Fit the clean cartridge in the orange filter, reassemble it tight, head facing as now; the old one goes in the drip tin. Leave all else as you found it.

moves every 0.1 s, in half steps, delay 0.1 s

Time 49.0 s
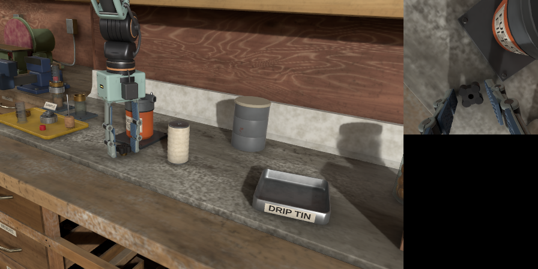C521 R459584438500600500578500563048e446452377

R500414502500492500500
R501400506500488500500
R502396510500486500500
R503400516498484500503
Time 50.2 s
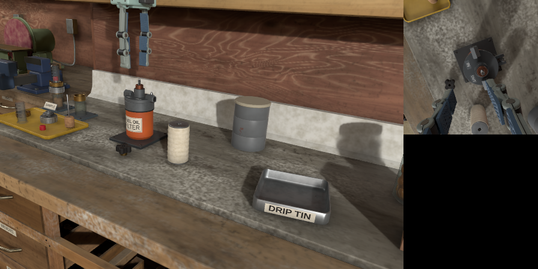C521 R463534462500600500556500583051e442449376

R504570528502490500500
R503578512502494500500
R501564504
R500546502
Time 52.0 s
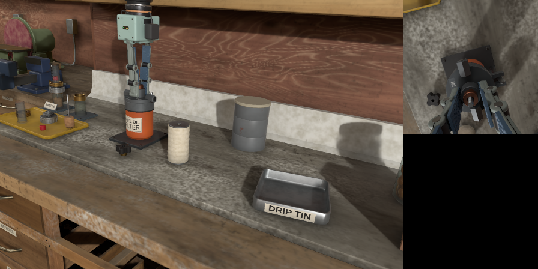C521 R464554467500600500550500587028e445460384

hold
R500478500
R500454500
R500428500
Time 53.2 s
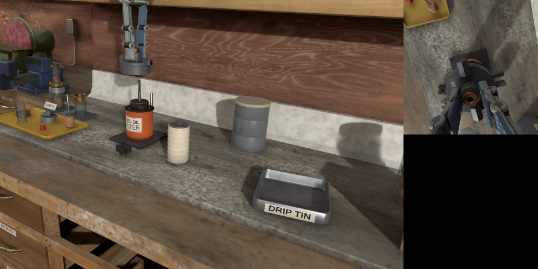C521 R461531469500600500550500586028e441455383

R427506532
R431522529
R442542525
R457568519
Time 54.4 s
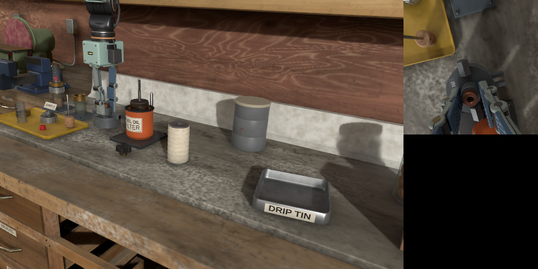C521 R438573480500600500550500587028e434471397

R500524498500498500521
R500512500
R502504498500500500500
hold
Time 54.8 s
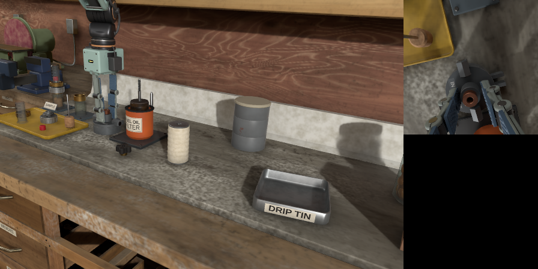C521 R438577480500600500549500587041e434474398

hold
hold
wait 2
R498474500
R500446500500502500500
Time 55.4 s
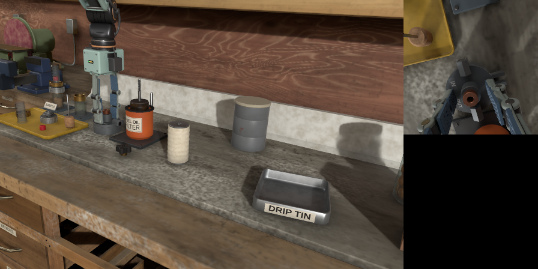C521 R438578479500600500550500587049e434474398

R502416500500510500500
R507400496500520500520
R517394492500526500500
R532400485498530500500
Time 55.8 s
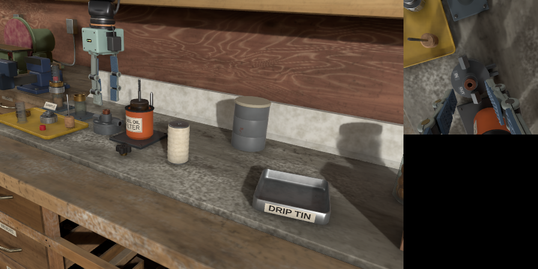C521 R439561479500600501556499583050e433466394

R550412477498532500500
R567430469500532500500
R582448464500532500500
R586468461498532500500
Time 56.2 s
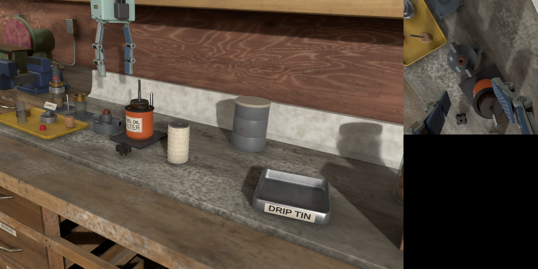C521 R449542474500600501574499567069e435458388

R567500469498530500500
R545530480500526500500
R521566491500524500500
R505590497500524500500
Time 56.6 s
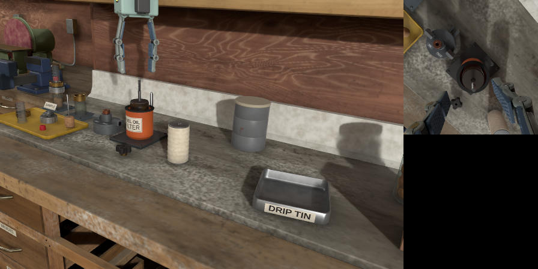C521 R464541468500600500587500549069e440456384

R500586500500522498500
R500564500500516498500
R498544500
R500530500500502500500
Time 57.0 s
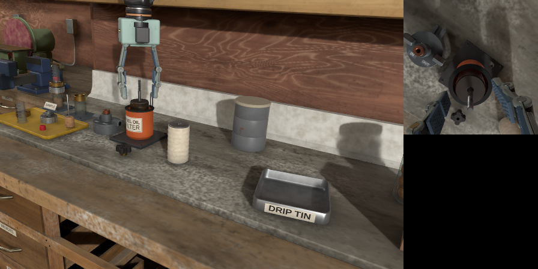C521 R464558467500600500594500535069e442460387

R500514500
hold
hold
hold
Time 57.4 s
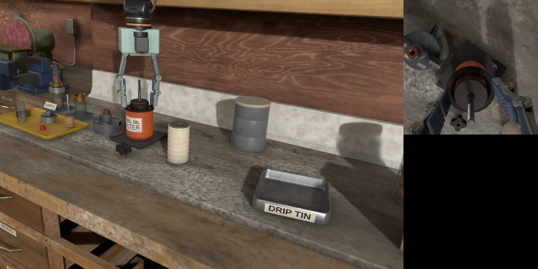C521 R464562467500600500594500534069e442462388

R500500500500500500460
R500500500500500500460
R500500500500500500460
R500500500500500500460
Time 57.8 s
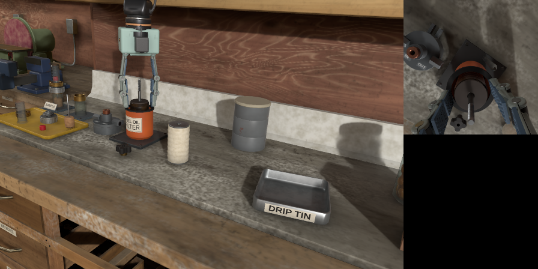C521 R464562467500600500594500534061e442462388

R500500500500500500460
R500500500500500500490
R500500500500500500490
R500500500500500500490
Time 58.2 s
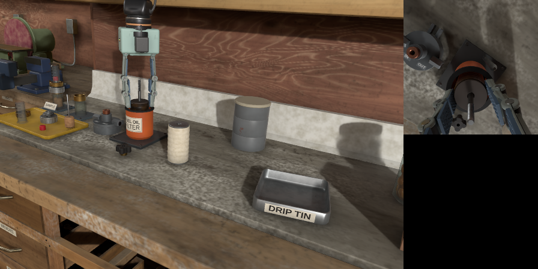C521 R464562467500600500594500534049e442462388

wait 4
R500478500
R500454500
R500432500
R500420500
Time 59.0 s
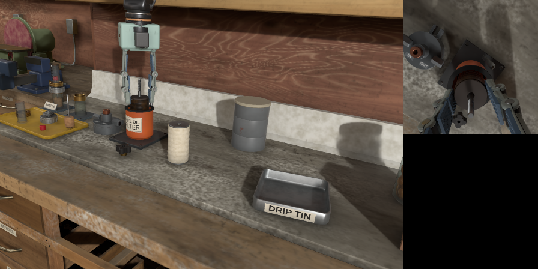C521 R464559467500600500594500534049e441460387

R500416500
R500416500
R500416500
R498418500
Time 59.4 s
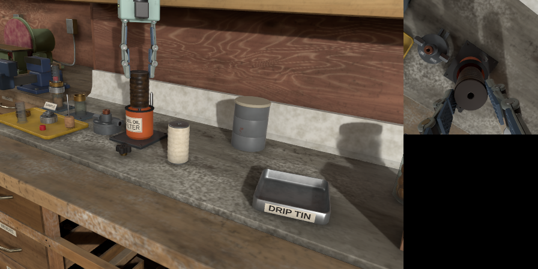C521 R464540467500600500594500534049e440456384

R498428500
R500438500
R503454497
R510470492
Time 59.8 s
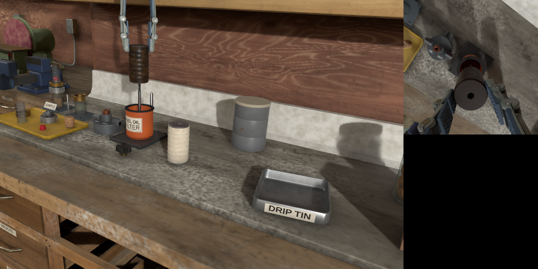C521 R464524467500600500594500534049e438454383

R528484478500504500500
R547496461500510500500
R566506445500514500500
R578512436500516500500
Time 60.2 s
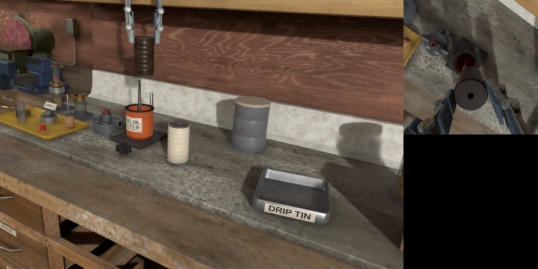C521 R470520463500600500595500531049e440451380

R583516431500518500500
R583518431500518500500
R581518431500518500500
R580518434498518500500
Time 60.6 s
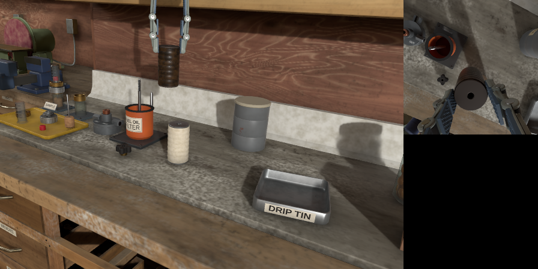C521 R488524448500600501598500518049e446446370

R583518431498518498500
R584518433500518498500
R582518433500518500500
R581518431500518500500
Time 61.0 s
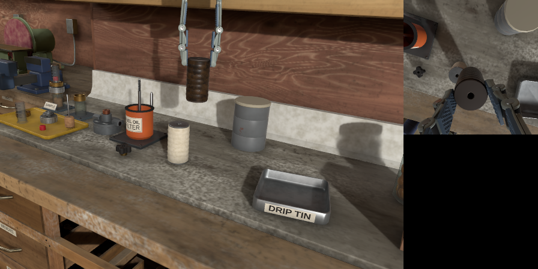C521 R505528433500600500600500504049e452446364

R581522431500518498500
R581522431500518498500
R580524434500518500500
R580526434500518500500
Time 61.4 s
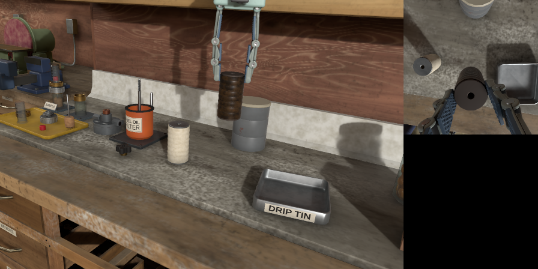C521 R523533418500600500600500491049e459449359

R582530433500518498500
R580534434500520498500
R575542439500520500500
R570550444500520500500
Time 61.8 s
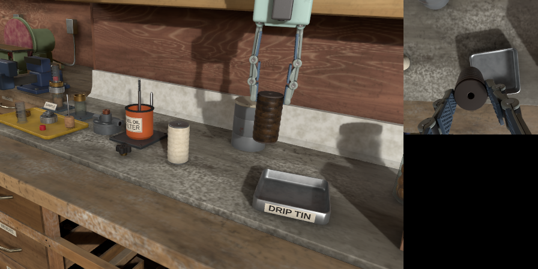C521 R539538405500600500598500479049e469455355

R550552458500518498500
R529546475500514498500
R510528490
hold
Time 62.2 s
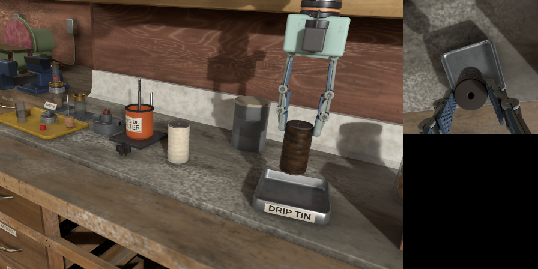C521 R552551394500600500593500464049e476464353

hold
hold
hold
hold
R500520500
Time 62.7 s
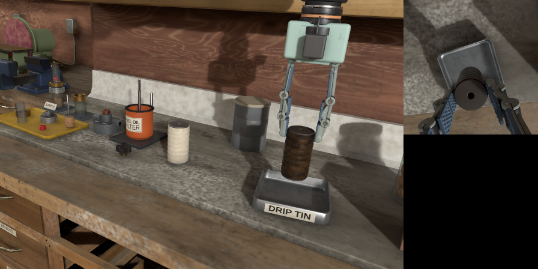C521 R552552394500600500593500464049e476464353

R500542500
R502552500
R500544500
R500536500
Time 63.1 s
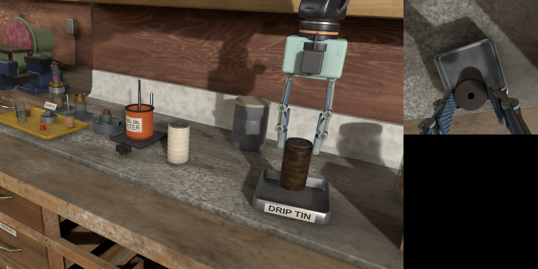C521 R552559394500600500593500464049e477467353

R500526500500502500521
R500514500
hold
hold
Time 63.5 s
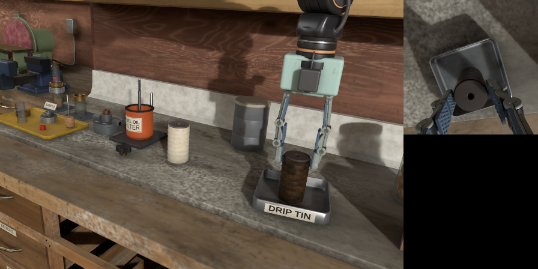C521 R552565394500600500593500463058e479469354

hold
hold
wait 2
R500476500
R497452503500498500500
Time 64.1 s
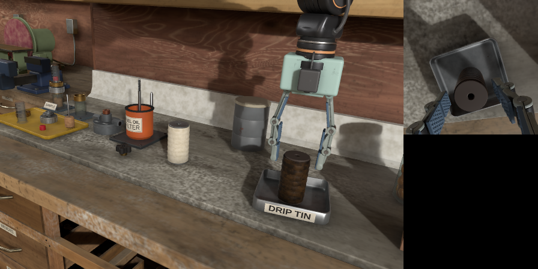C521 R552565394500600500593500463070e479469354

R480440512500492500500
R458450525500486500504
R434462543500484500500
R416474557500482500500
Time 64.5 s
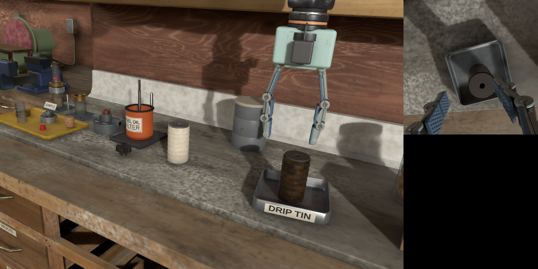C521 R546553398500600500595500469074e474462353

R407486563500482500500
R407492563498482500500
R407498561498482502500
R407500563500484502500
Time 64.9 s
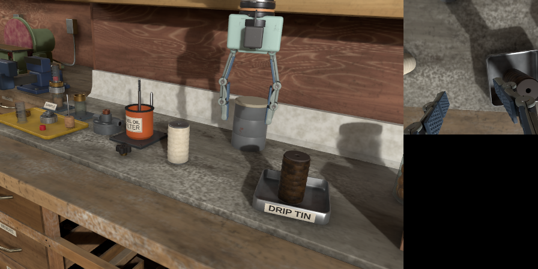C521 R526550411501600500599499483074e464452357

R405504561500484502500
R407508561500482500500
R407518561500482500500
R413524560500482502500
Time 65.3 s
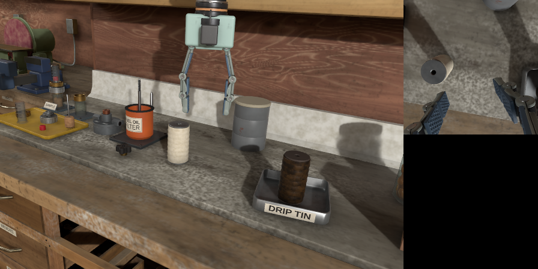C521 R506552425501600500600499496074e455447362

R436534544500484502500
R461538527500488500500
R480526512500492502500
R495508503
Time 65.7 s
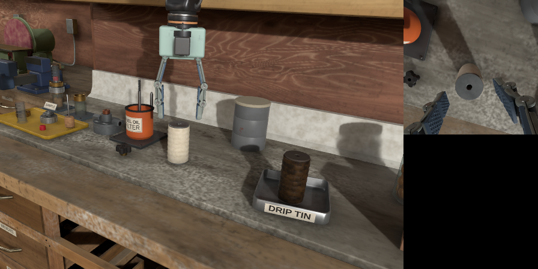C521 R493559434500600500600500507074e451448367

hold
hold
R502512500
R504526499
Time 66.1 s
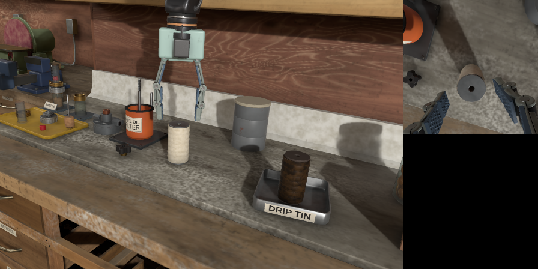C521 R493559434500600500600500507074e452448368

R504532499
R502526500
R500514500
R500506500
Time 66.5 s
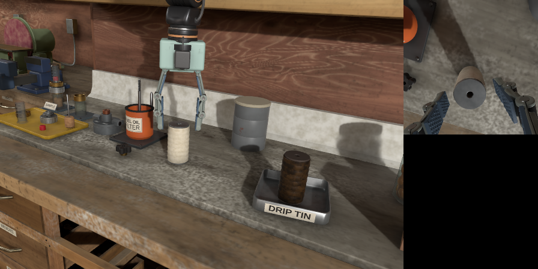C521 R494565433500600500600500507074e453451369

hold
hold
R500500500500500500460
R500500500500500500460
R500500500500500500460
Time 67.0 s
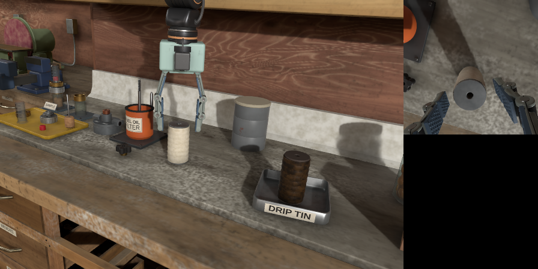C521 R494566434500600500600500507073e453451369

R500500500500500500460
R500500500500500500460
R500500500500500500490
R500500500500500500490
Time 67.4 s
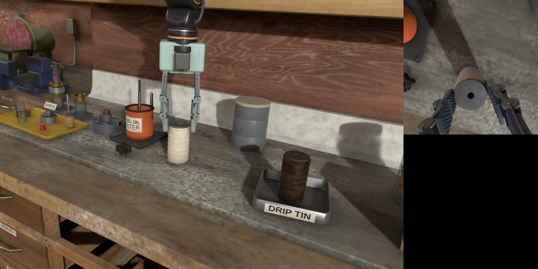C521 R494566434500600500600500507049e453451369

R500500500500500500490
hold
hold
R500472500
R497442503500498500500
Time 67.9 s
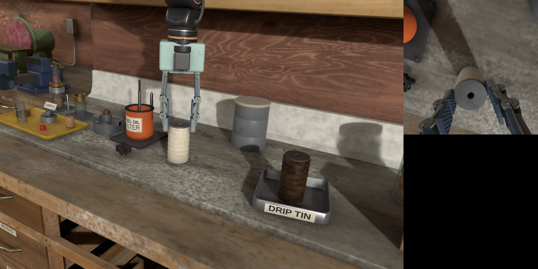C521 R494566434500600500600500507049e453451369

R485414516500492498500
R472404531500488498500
R461406545500488500500
R453412555500488502500
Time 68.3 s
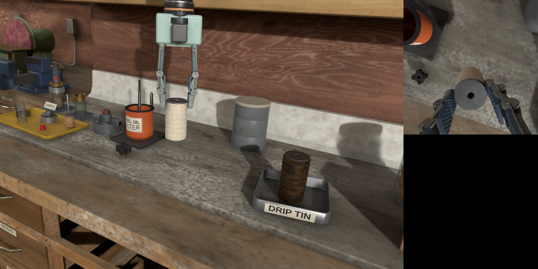C521 R491550437501600500599499512049e449446367

R448420562500488500500
R444428565500488500500
R441430566500488500500
R441432566500488500500
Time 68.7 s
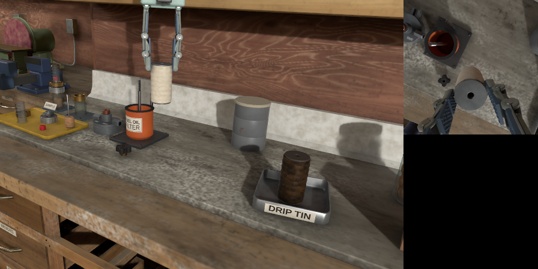C521 R480531450500600500598500521049e443445371

R442440566500488500500
R446458563500488500500
R463490545500488500500
R479516525502492502500
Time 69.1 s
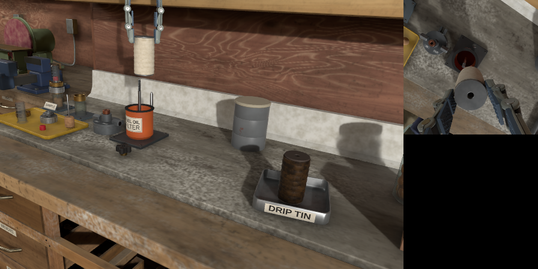C521 R467519464500600500595500530049e439452381

R492516510502496502500
hold
R500500500
hold
